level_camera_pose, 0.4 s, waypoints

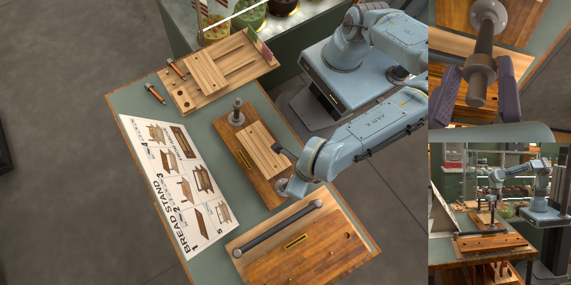R 205 698 128, 0 100 0, 48 0 88, 41. Base. Camera 853, -5 95 32, 100 5 0
R551675282500600500548500588041 B500500500

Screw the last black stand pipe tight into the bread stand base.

R547675283500600500470500595041
